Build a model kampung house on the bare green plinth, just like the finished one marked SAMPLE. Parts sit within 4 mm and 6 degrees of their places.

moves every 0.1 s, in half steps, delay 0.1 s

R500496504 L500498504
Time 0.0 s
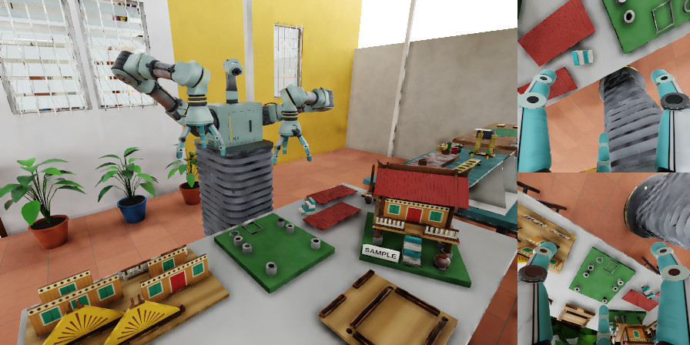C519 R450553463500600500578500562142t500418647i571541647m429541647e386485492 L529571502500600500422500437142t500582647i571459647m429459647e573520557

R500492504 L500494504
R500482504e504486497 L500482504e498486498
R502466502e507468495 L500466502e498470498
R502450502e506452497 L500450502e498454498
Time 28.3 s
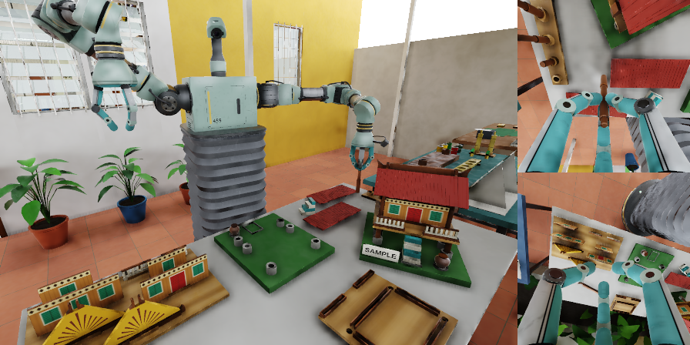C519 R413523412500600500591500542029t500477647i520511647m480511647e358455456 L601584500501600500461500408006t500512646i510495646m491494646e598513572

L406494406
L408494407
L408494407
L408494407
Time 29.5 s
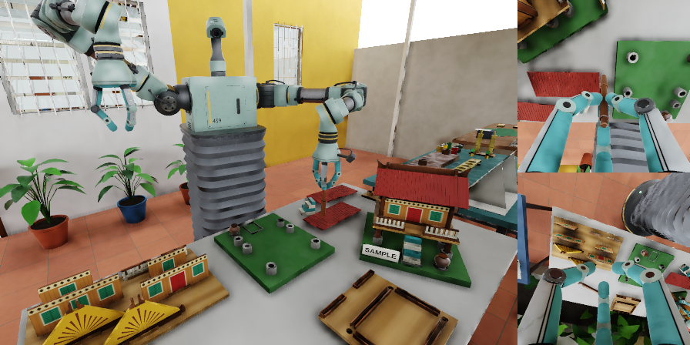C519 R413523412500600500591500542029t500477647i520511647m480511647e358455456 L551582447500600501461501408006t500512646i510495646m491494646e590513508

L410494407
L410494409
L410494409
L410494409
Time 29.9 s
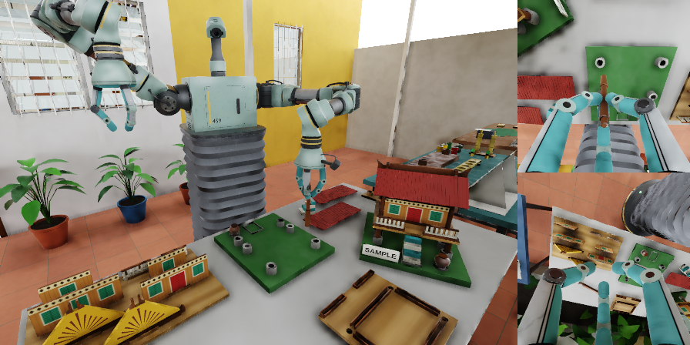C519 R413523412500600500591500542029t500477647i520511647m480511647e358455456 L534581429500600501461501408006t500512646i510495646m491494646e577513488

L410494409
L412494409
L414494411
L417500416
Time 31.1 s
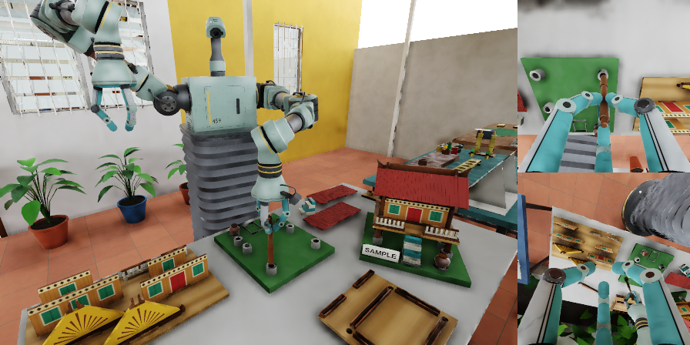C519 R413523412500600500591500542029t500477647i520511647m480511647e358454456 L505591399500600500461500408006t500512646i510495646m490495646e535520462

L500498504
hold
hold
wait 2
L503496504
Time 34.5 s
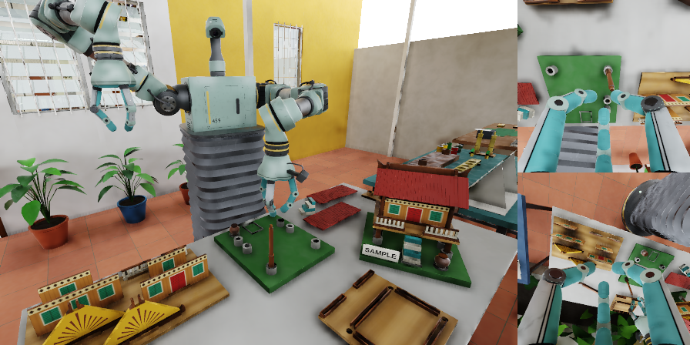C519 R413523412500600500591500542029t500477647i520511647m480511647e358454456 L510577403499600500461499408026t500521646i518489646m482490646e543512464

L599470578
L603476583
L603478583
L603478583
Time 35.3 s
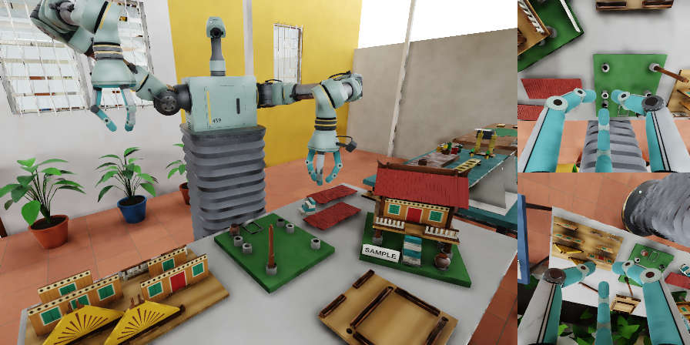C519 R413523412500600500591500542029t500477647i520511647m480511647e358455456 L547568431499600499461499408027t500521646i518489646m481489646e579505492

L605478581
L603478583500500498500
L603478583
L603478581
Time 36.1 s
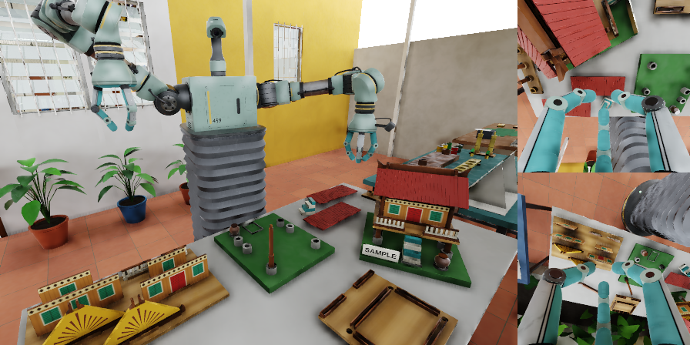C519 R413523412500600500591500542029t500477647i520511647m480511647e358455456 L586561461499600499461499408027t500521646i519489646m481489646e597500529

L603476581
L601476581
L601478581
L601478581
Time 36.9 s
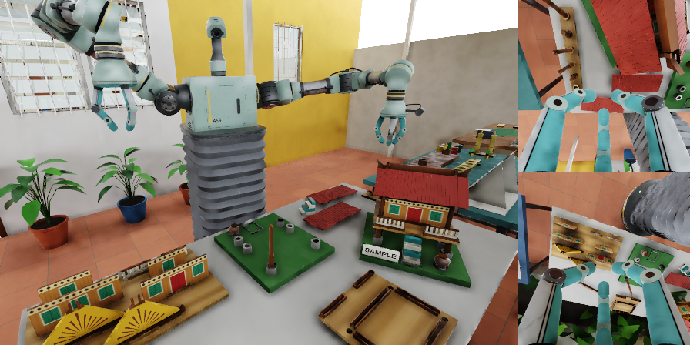C519 R413523412500600500591500542029t500477647i520511647m480511647e358455456 L624553490499600499461499408027t500521646i519489646m481489646e599500555

L599494580
L592520573
L579546564
L557582547
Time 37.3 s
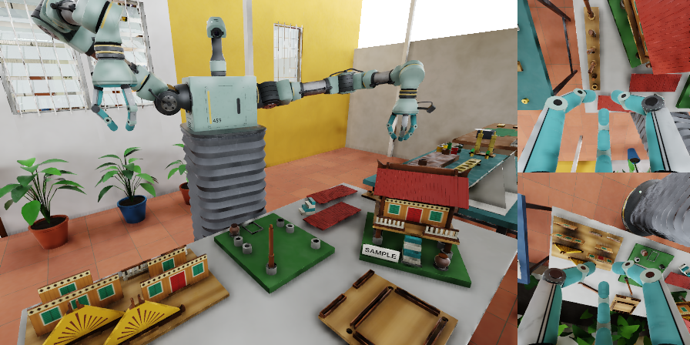C519 R413523412500600500591500542029t500477647i520511647m480511647e358455456 L642555504499600499461499408027t500521646i519489646m481489646e599501559

L535604530500500496500
L514608516
L503596506
L498572502
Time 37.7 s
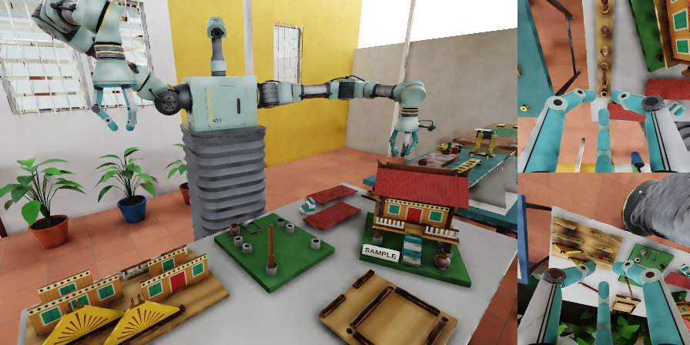C519 R413523412500600500591500542029t500477647i520511647m480511647e358455456 L649573509500600500461500408027t500521646i518489646m481489646e600507559

L496550500
L496528500
L496514500
hold
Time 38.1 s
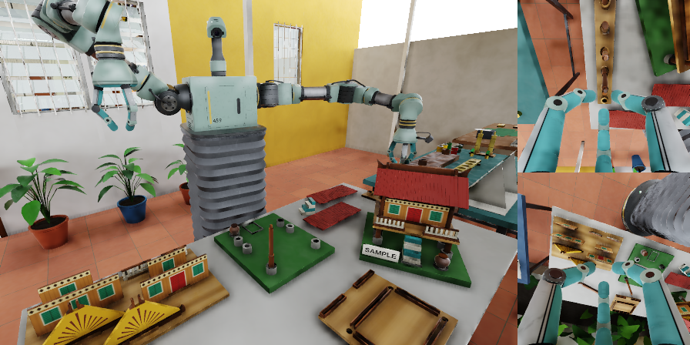C519 R413523412500600500591500542029t500477647i520511647m480511647e358455456 L649583509500600500461500408027t500521646i518489646m481489646e600511559

L498498502
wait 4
L494496499
hold
L494496499
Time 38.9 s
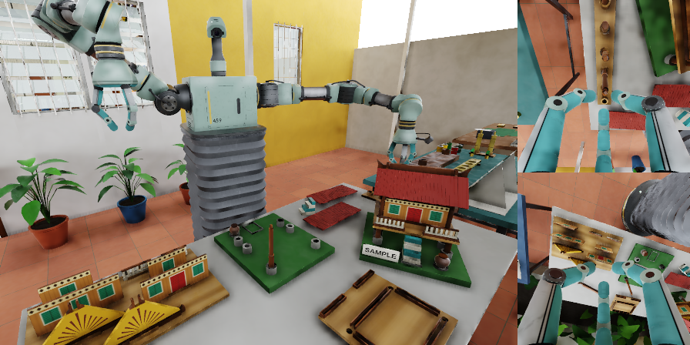C519 R413523412500600500591500542029t500477647i520511647m480511647e358455456 L649584509500600500461500408027t500521646i518489646m481489646e600512559

hold
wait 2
L496514500
L496532498
L496556498
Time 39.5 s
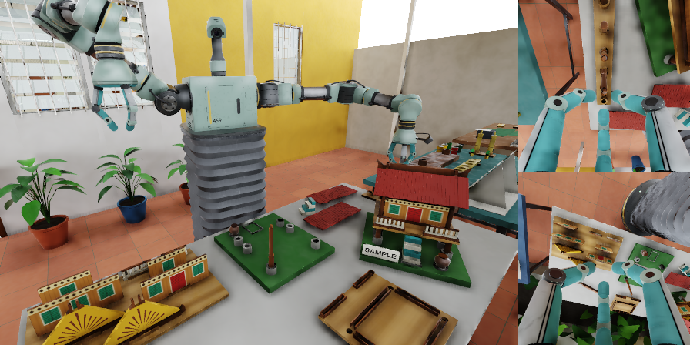C519 R413523412500600500591500542029t500477647i520511647m480511647e358455456 L649584509500600500461500408027t500521646i519489646m481489646e600512559

L498566498500500500500t500497500i498502500m503502500
L498564502i497502500m504502500
L498552502t500496500m504502500
L498528504t500496500i497502500m504502500
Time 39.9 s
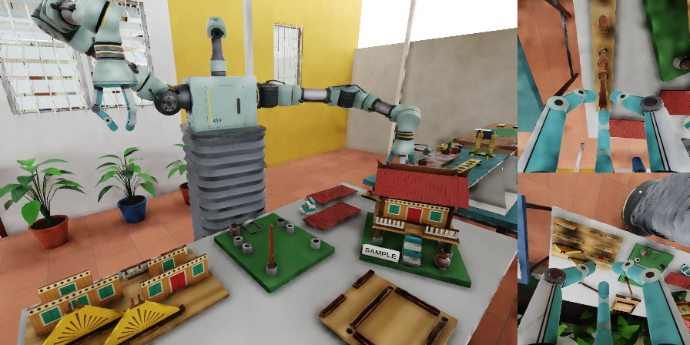C519 R413523412500600500591500542029t500477647i520511647m480511647e358455456 L649596508500600500461500408023t500519646i517490646m483490647e600516555

L498510502500500500500i497502500m504502500
Lt500496500i497502500m504503500
Lt500496501i496502501m504503500
Lt500496501m504503500
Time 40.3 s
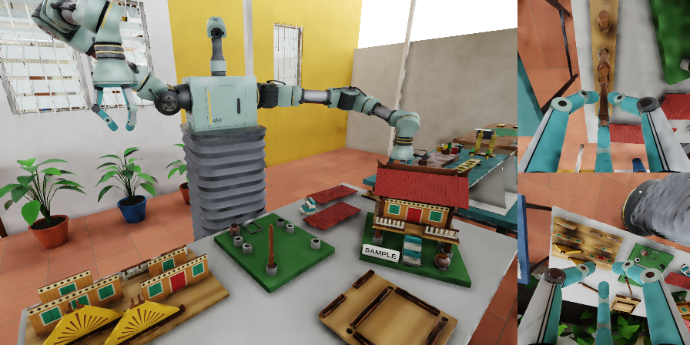C519 R413523412500600500591500542029t500477647i520511647m480511647e358455456 L649600508500600500461500408014t500515646i514492646m488493647e600518554

Lt500496500i496503500m505502500
Lt500498499i496502498m504502498
Lt500493496i490506494m509505494
Lt500488493i484509490m515508490
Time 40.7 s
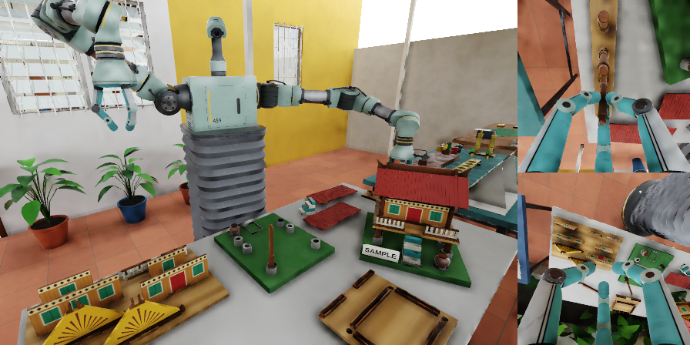C519 R413523412500600500591500542029t500477647i520511647m480511647e358455456 L649600508500600500461500408009t500512647i512493648m490494648e600518554

L496494502t500487493i483510489m516509489
L496480502
L496462500
L494440499
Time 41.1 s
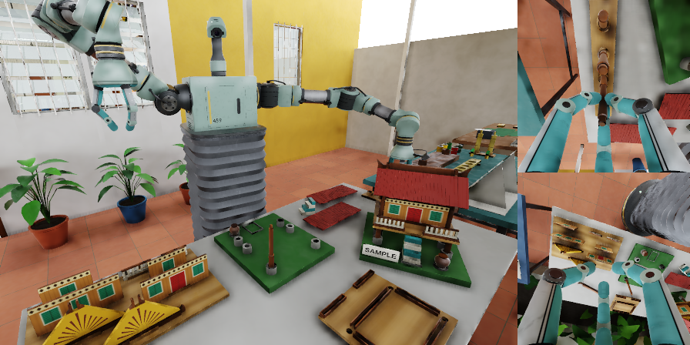C519 R413523412500600500591500542029t500477647i520511647m480511647e358455456 L649599508500600500461500408006t500511646i511494647m491495646e600518555

L487428494
L467432486
L443444473
L414464458
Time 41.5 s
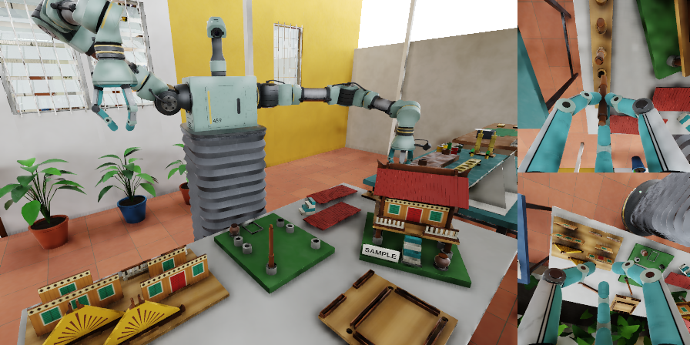C519 R413523412500600500591500542029t500477647i520511647m480511647e358455456 L647588507500600500461500408006t500511646i511494647m491496646e600513558

L395480447
Re504500497 L384490440e501490494
L380494439e502490482
L380494439
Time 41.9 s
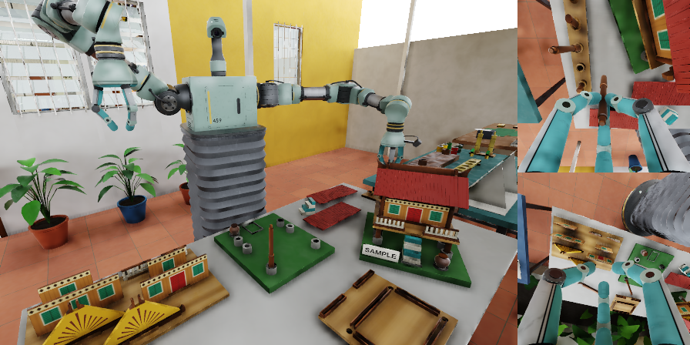C519 R413523412500600500591500542029t500477647i520511647m480511647e358455456 L629584498500600500461500408006t500511646i511494647m491496646e600511561

L380494441
L382494442
L382494442
L382494440m515507491
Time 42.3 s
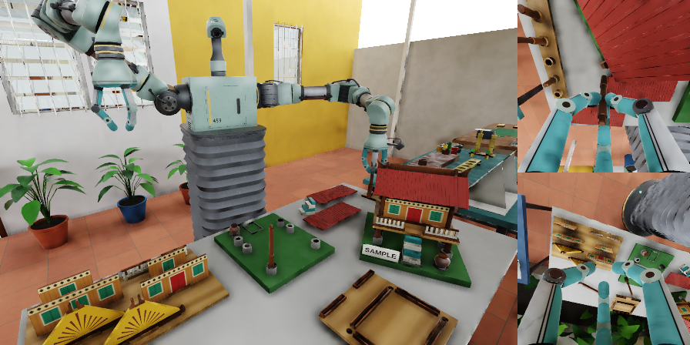C519 R413523412500600500591500542029t500477647i520511647m480511647e358455456 L608583487500600500461501408006t500511646i511494647m491496646e600510556

L382494440
L382494440e496496417
L382494442e492494412
L382494442e486496402
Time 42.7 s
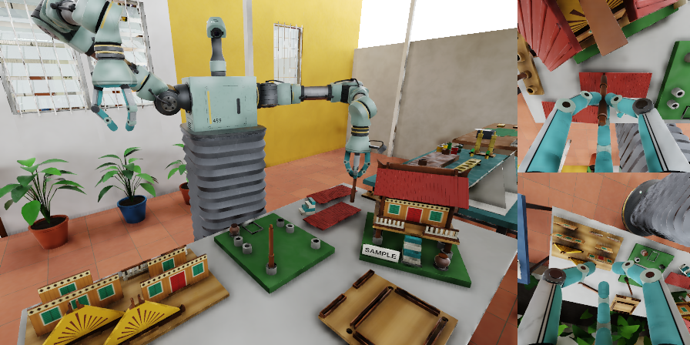C519 R413523412500600500591500542029t500477647i520511647m480511647e358455456 L586583475500600500461501408006t500511646i511494647m491495646e600510543

L382494442
L382494442
L382492442
L382494442
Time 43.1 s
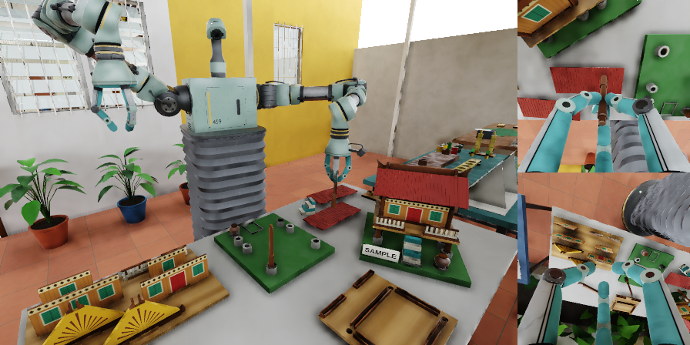C519 R413523412500600500591500542029t500477647i520511647m480511647e358455456 L565582464500600500461501408006t500511646i511494647m491495646e597510525

L384494442
L384494440
L384494442
L382494442
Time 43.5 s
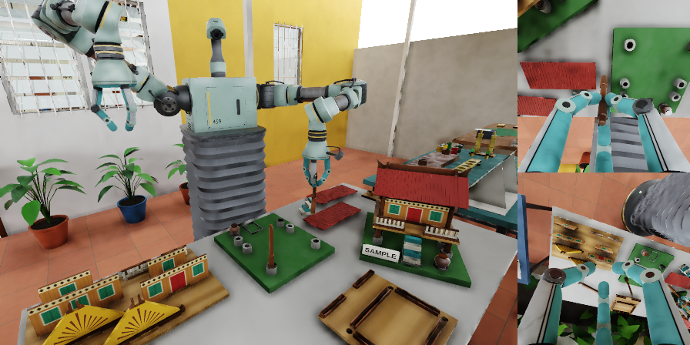C519 R413523412500600500591500542029t500477647i520511647m480511647e358455456 L543581453500600501461501408006t500511646i511494647m491495646e589510505

L384494442
L384494442
L384496442
L384496444
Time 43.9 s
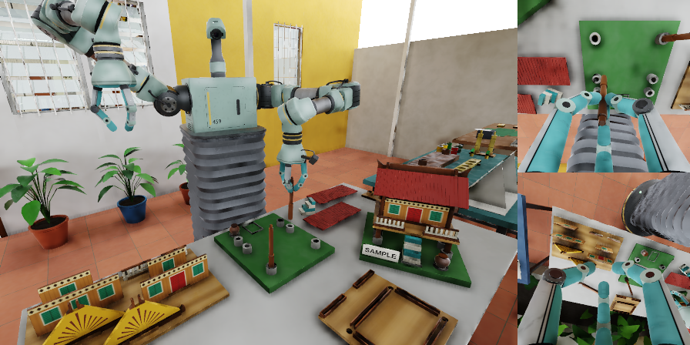C519 R413523412500600500591500542029t500477647i520511647m480511647e358455456 L521581441500600501461501408006t500511646i511494647m491495646e575511486

L386494444
L388496444
L394500447
L414518458
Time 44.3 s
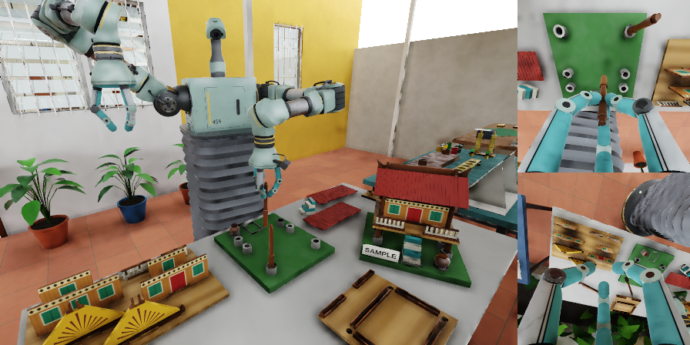C519 R413523412500600500591500542029t500477647i520511647m480511647e358455456 L500580430500600501461501408006t500511646i511494647m491495646e556512471

L439536471
L468546484
L487542494
L498526500
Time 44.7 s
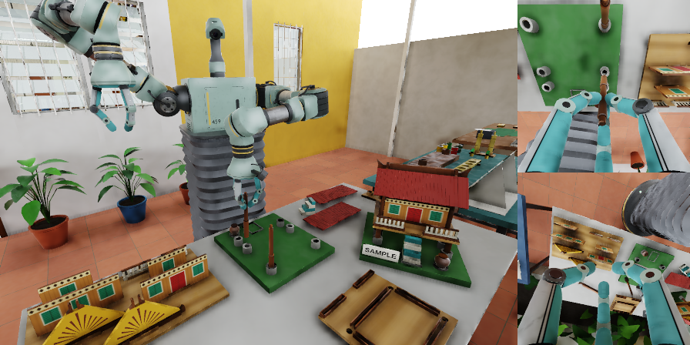C519 R413523412500600500591500542029t500477647i520511647m480511647e358455456 L486586423500600501461501408006t500511646i511494647m491495646e543516464

L502516504
hold
hold
hold
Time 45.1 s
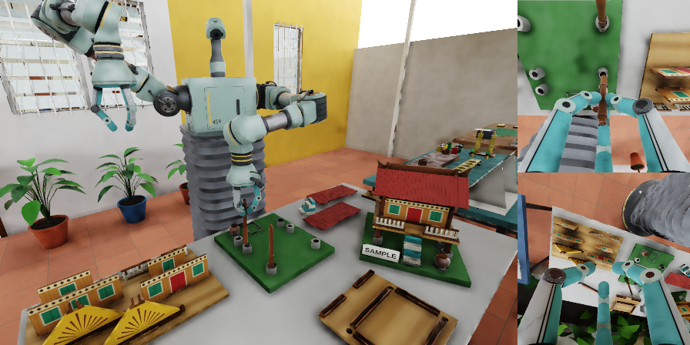C519 R413523412500600500591500542029t500477647i520511647m480511647e358455456 L486590423500600500461500408006t500511646i511494647m491495646e542519464

hold
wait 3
L504498502
L503498504
L503498504
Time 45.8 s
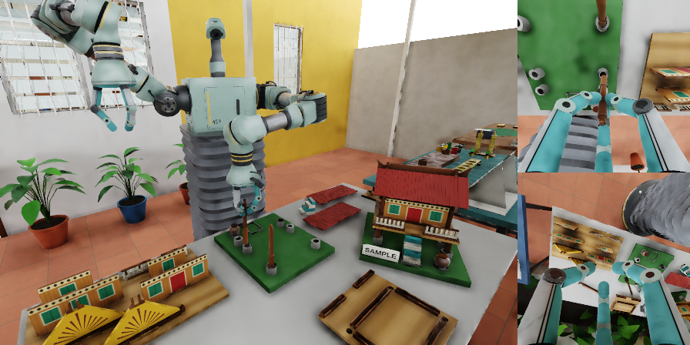C519 R413523412500600500591500542029t500477647i520511647m480511647e358455456 L486590423500600500461500408006t500511646i511494647m491495646e542519464

hold
hold
L502504502498500498500
L504512502498500496500
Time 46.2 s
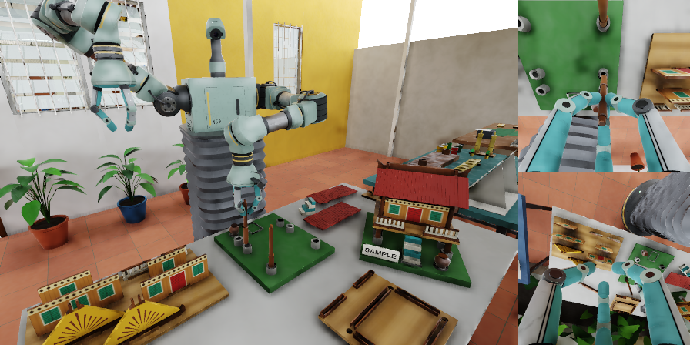C519 R413523412500600500591500542029t500477647i520511647m480511647e358455456 L486591423500600500461500408006t500511646i511494647m491495646e542519464

L502520502498500496500
L502524502
L500526502
L502528504
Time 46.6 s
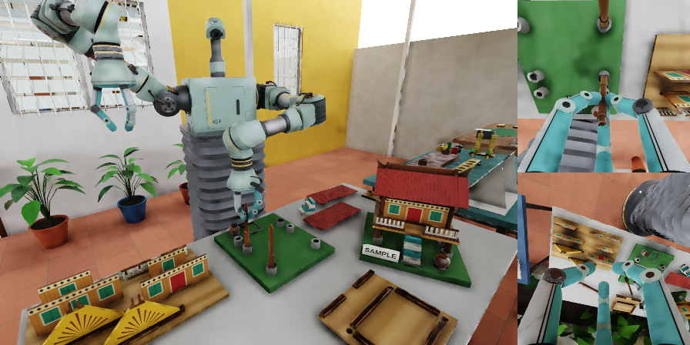C519 R413523412500600500591500542029t500477647i520511647m480511647e358455456 L487595423502600500461501408006t500511646i511494647m491495646e541521464

L502520504
L502512504
hold
hold
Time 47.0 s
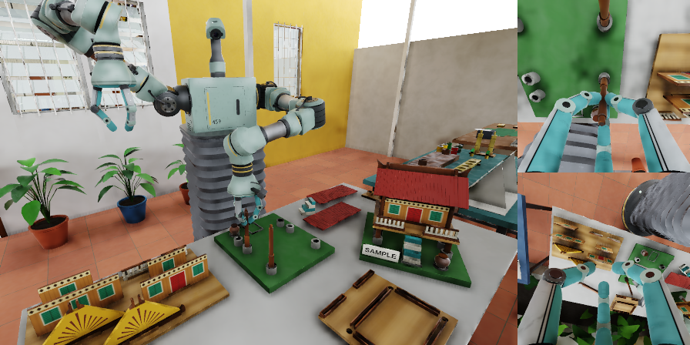C519 R413523412500600500591500542029t500477647i520511647m480511647e358455456 L487598423502600500461500408006t500511646i511494646m491495646e541524464

Lt500491495i487507492m511505494
Lt500497498i495503497m504502498
Lt500501500i501500500m499500500
L500496502t500502500i502499500m498499500
L500482504t500503500i503498500m498498500
L500464504t500504500i503498500m497498500
L500440504t500505500i504498500m495497500
L502426504i502499500
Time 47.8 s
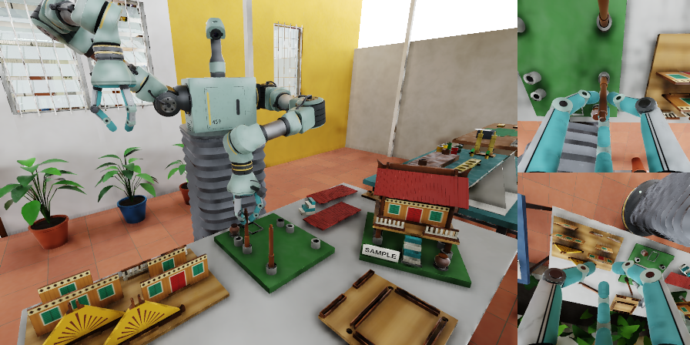C519 R413523412500600500591500542029t500477647i520511647m480511647e358455456 L487596423502600500461500408014t500515646i514492647m488493646e541522464

L507416507m497498500
L514418514500502500500t500504500i503498500m496497500
L537436527t500506500i505497500m495497500
L562458542500504500500e563478530
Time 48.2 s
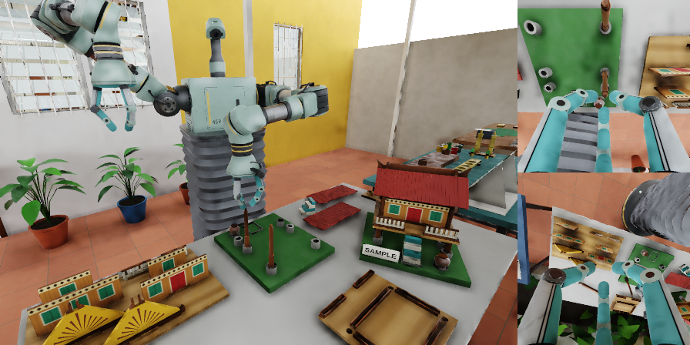C519 R413523412500600500591500542029t500477647i520511647m480511647e358455456 L488582424502600499461500408022t500519646i517490647m484491646e543512465

L588484557
L605498565500504500500
L612508572502506500500
L612508572502506500500
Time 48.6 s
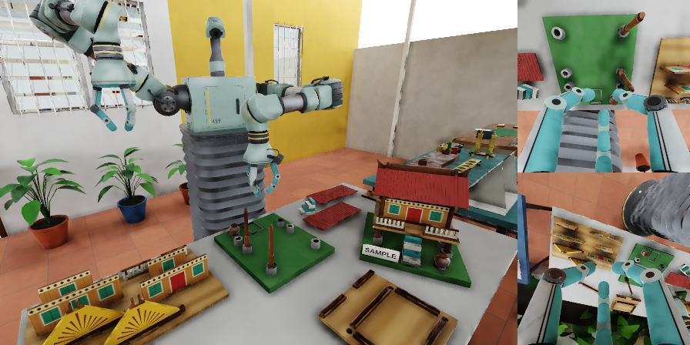C519 R413523412500600500591500542029t500477647i520511647m480511647e358455456 L502577433502600499459500409032t500524646i521488647m480488646e558509473

L610508572502506500500
L610508572500506500500
L610508572500506500500
L610508572500506500500
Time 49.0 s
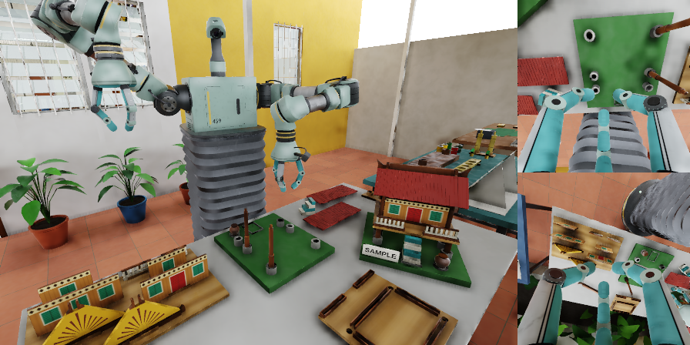C519 R413523412500600500591500542029t500477647i520511647m480511647e358455456 L522579445502600499456500410032t500524646i521488647m480488646e577509488

L612508574502504500500
L612508574502504500500
L612508572502506500500
L610508572
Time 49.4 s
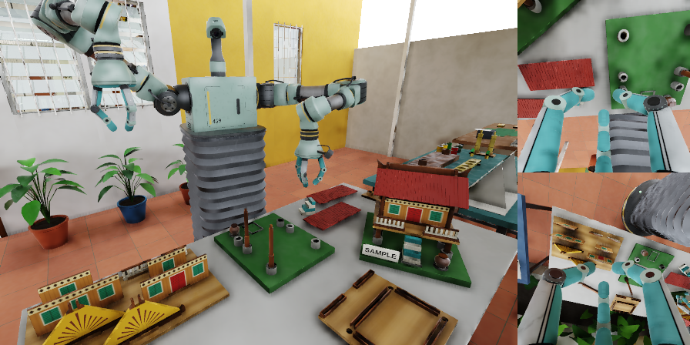C519 R413523412500600500591500542029t500477647i520511647m480511647e358455456 L543581458501600499453500412032t500524646i521488647m480488646e590509508

L610508572500506500500
L610508572500506500500
L610508572500506500500
L610508572502504500500
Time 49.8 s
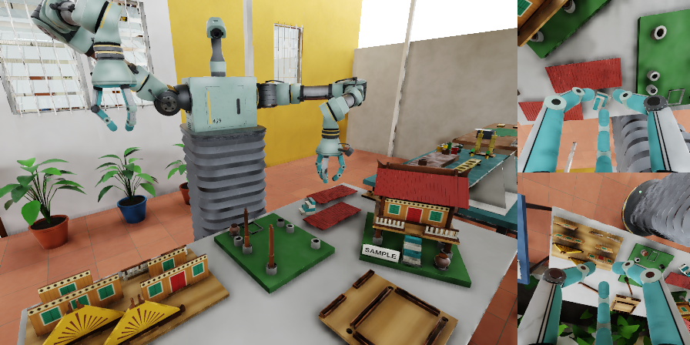C519 R413523412500600500591500542029t500477647i520511647m480511647e358455456 L564583471501600499449500414032t500524646i521488647m480488646e598509531

L611508570500504500500
L611508570500506498500
L611508570500506498500
L610508572500506498500
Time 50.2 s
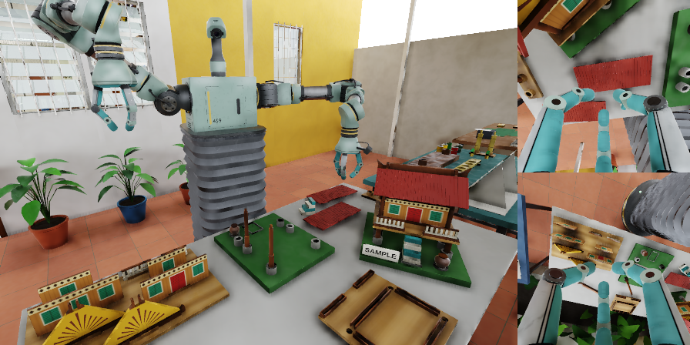C519 R413523412500600500591500542029t500477647i520511647m480511647e358455456 L584585484500600499446500416032t500524646i521488647m480488646e600510551

L610508572500506500500
L608506571500506500500
L608506571
L608508571500504498500
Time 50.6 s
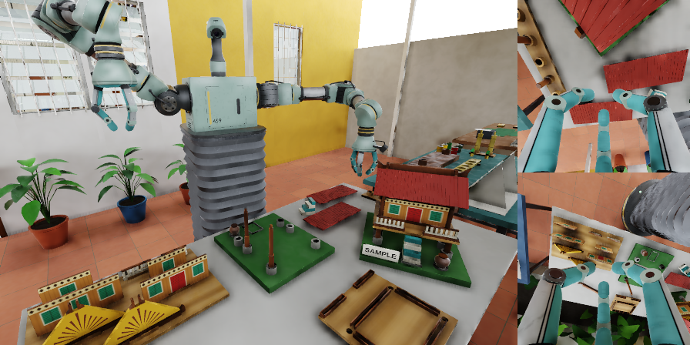C519 R413523412500600500591500542029t500477647i520511647m480511647e358455456 L605587497500600499443500418032t500524646i521488647m480488646e599512566

L609508569500506498500
L607510569502506500500
L603522565502506500500
L594538559
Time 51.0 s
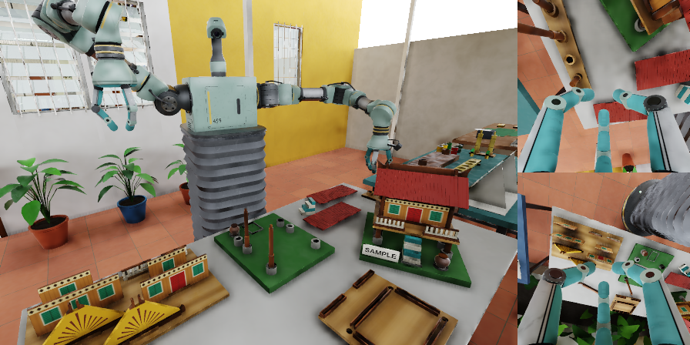C519 R413523412500600500591500542029t500477647i520511647m480511647e358455456 L625589510500600500441500419032t500524646i521488647m480488646e597513573

L571558547500504498500e507506479
L547568532e508508471
L522562515
L507548507
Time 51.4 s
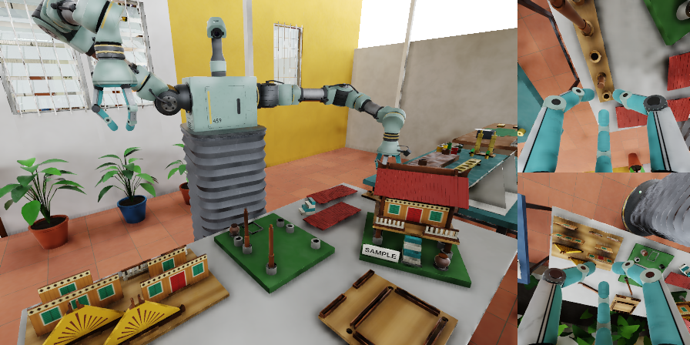C519 R413522412500600500591500542029t500477647i520511647m480511647e358455456 L640599519499600500439500421032t500524646i521488647m479488646e598515570

L498528502
L498512502
L498502502
hold
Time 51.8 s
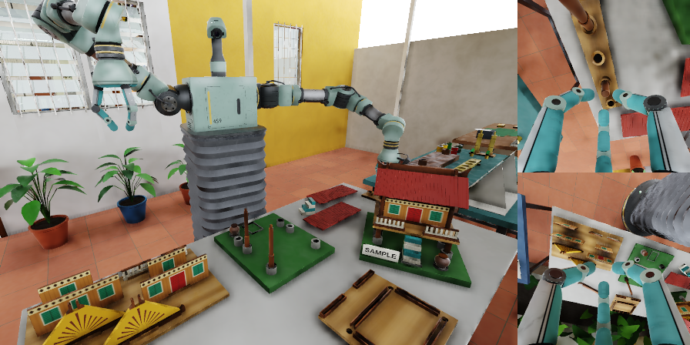C519 R413523412500600500591500542029t500477647i520511647m480511647e358455456 L641606520500600500439500421032t500524646i521488647m479488646e599517567

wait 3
L496496500
L494496499
L494496499
hold
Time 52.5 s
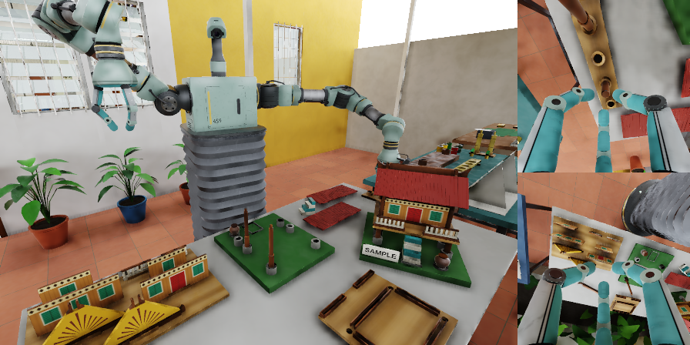C519 R413523412500600500591500542029t500477647i520511647m480511647e358455456 L641607519500600500439500421032t500524646i521488647m479488646e599517567

hold
L494504501
L492516503
L491532505500502500500
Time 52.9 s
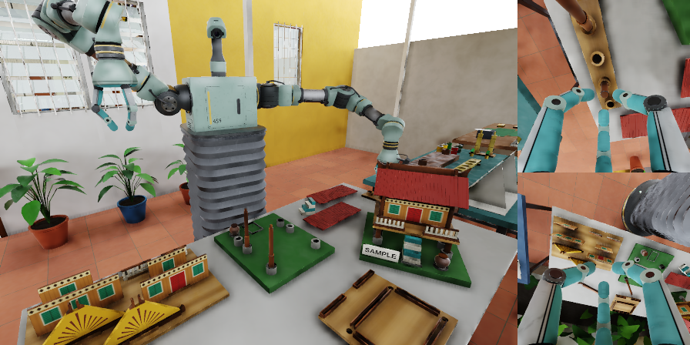C519 R413523412500600500591500542029t500477647i520511647m480511647e358455456 L641607519500600500439500421032t500524646i521488647m479488646e599517567

L494540503t500497500i496502500m503502500
L496538502t500496500m504502500
L496530502i495503500
L498516502t500496500i495503500m504502500
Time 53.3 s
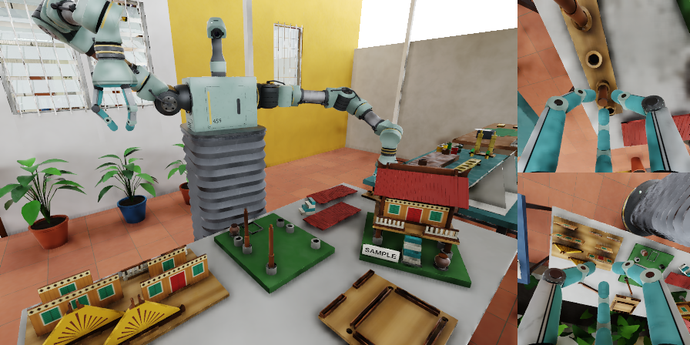C519 R413523412500600500591500542029t500477647i520511647m480511647e358455456 L640615520500600500438500421026t500521646i518489647m482490646e599519565

Lt500496501i495503500m504502501
Lt500496500i495503499m504502500
Lt500495500i495503500m505503500
Lt500495500i496503500m505503500
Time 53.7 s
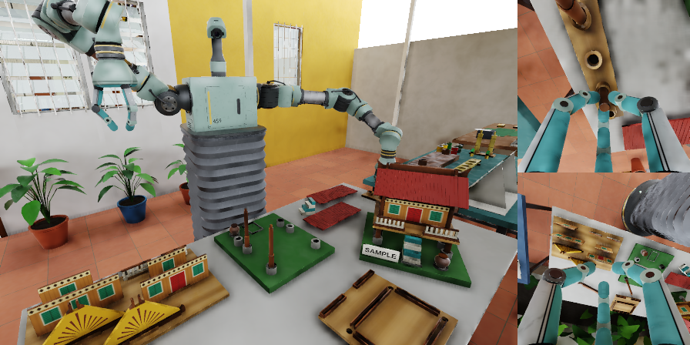C519 R413523412500600500591500542029t500477647i520511647m480511647e358455456 L640616520500600500438500421015t500516647i513493647m486492647e599520564

Lt500499500i499501499m502501499
Lt500496498i494504496m507504496
Lt500492495i488507492m511507492
Lt500489494i486507492m513508492
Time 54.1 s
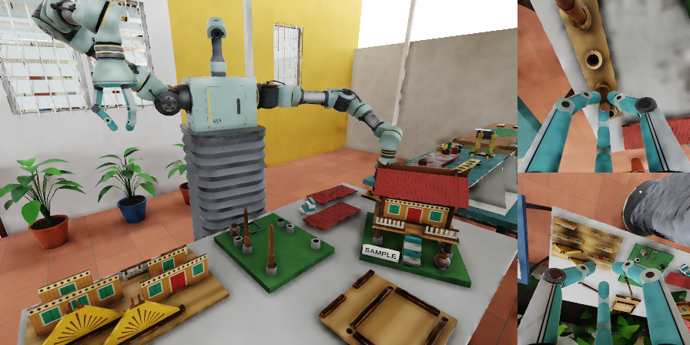C519 R413523412500600500591500542029t500477647i520511647m480511647e358455456 L640616520500600500438500421012t500515647i512494646m488493647e599520564

L498494502
L498480502
L496462502
L494440499
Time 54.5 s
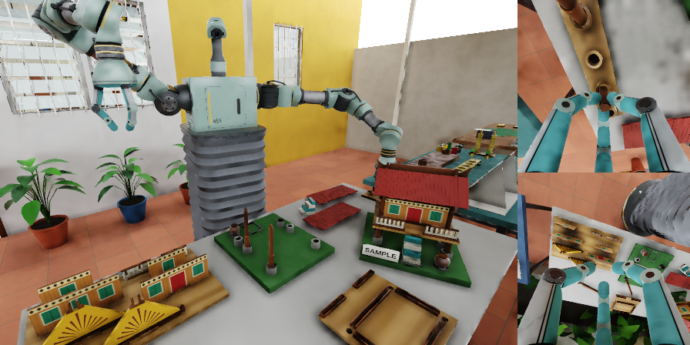C519 R413523412500600500591500542029t500477647i520511647m480511647e358455456 L640615520500600500438500421011t500514646i511494646m488493646e599519564

L490426499
L475418489
L454418478
L426436461
